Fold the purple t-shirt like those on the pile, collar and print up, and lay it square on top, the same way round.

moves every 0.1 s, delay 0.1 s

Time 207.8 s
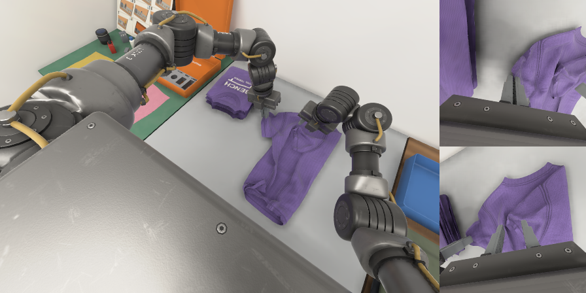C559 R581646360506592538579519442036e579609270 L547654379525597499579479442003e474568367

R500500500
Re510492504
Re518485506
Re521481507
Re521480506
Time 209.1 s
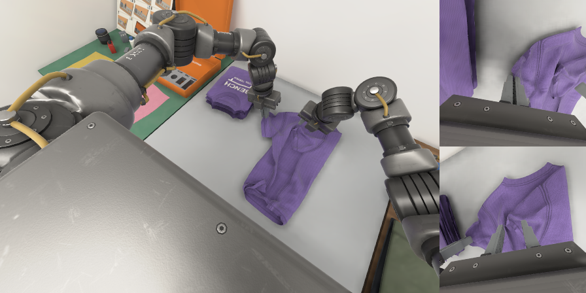C559 R581646360506592538579519442036e599587276 L547654379525597499579479442003e474568367

Re510476505
Re510473505
Re508473505
Re506473505
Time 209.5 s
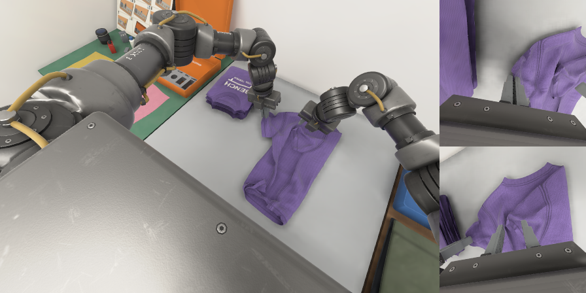C559 R581646360506592538579519442036e602577279 L547654379525597499579479442003e474568367

Re504473505
Re502471506
Re500471506
R503498498500502500500 L500497500
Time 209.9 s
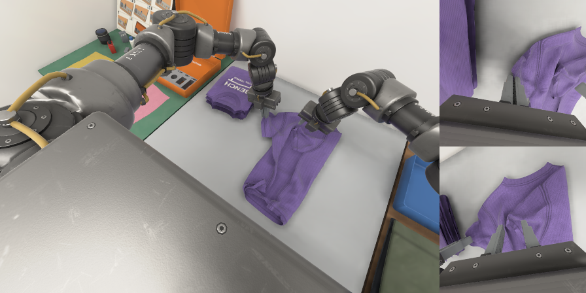C559 R581646360506592538579519442036e603565281 L547654379525597499579479442003e474568367

R506495494500506500500e505487499 L501493499501499500500
R511492489501511501500 L503489499503499499500
R514490486501515501500 L505486498504500499500
R517490484501517501500 L505485497504500499500
